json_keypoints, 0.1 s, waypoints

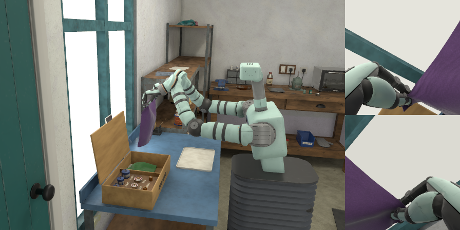R 697 -196 334, 33 0 -94, 94 1 33, 0, tips 15 36 105, 19 43 106, 2 37 105. L 697 34 335, 33 21 -92, -94 0 -33, 0, tips 11 -38 105, 20 -42 105, 2 -39 106. Base. Camera 291 1589 758, 16 -95 -28, -98 -17 3
{"right": {"points": [657.0, -196.0, 447.5, 687.6, -195.6, 331.1, 706.5, -195.5, 337.7], "thumb": [15.1, 35.5, 105.4], "index": [19.0, 43.1, 105.7], "middle": [2.5, 37.1, 104.9]}, "left": {"points": [658.0, 9.5, 445.4, 687.6, 34.2, 331.3, 706.4, 34.3, 338.0], "thumb": [11.1, -37.9, 104.5], "index": [19.7, -41.7, 105.5], "middle": [1.9, -38.9, 106.1]}, "base": [0.0, 0.0, 0.000]}

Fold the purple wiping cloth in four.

{"right": {"points": [654.7, -197.2, 425.4, 686.2, -196.2, 309.2, 705.0, -196.1, 316.0], "thumb": [15.2, 59.2, 94.9], "index": [16.6, 28.4, 98.6], "middle": [4.0, 30.6, 100.6]}, "left": {"points": [654.9, 8.6, 423.0, 685.7, 34.6, 309.6, 704.5, 34.7, 316.4], "thumb": [15.2, -58.9, 95.0], "index": [15.0, -24.7, 97.7], "middle": [4.1, -30.4, 100.9]}, "base": [-0.2, -0.9, -0.001]}
